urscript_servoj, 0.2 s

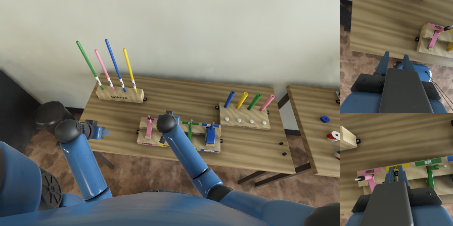R joints -41 9 93 -23 -76 41, 520 56 121, 57 0 -82, 0 -100 0, 14. L joints 33 -13 134 13 -99 -28, 378 349 189, 41 0 -91, 0 -100 0, 40. Torso joints 641. Base. Camera 98 8 872, 52 6 -85, 11 -99 0
servoj([-0.7128, 0.1634, 1.6214, -0.3933, -1.3183, 0.7184]) # right
rq_move(218) # right
servoj([0.5729, -0.2311, 2.3338, 0.2246, -1.7357, -0.4922]) # left
rq_move(148) # left
set_torso([0.641])
set_base([0.000, 0.000, 0.0000])

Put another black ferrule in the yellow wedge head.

servoj([-0.7136, 0.1611, 1.6234, -0.3930, -1.3181, 0.7193]) # right
rq_move(169) # right
set_base([0.000, 0.000, 0.0001])
